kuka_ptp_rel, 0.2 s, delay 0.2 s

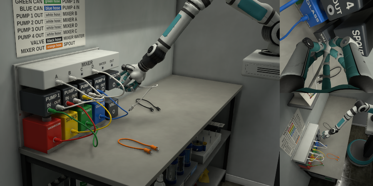R joints -32 51 94 76 -18 29, 713 316 195, 68 6 -73, 16 -98 7, 12, tips 0 -14 143, 22 -6 146, 8 12 143, -8 12 142, -12 -6 141. Torso joints 878. Base. Camera -110 1666 641, 45 -84 -29, -88 -48 3

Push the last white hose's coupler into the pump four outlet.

PTP_REL {A1 -2.19, A2 2.88, A3 -4.85, A4 5.46, A5 -3.60, A6 7.08}
GRIP(0.5)
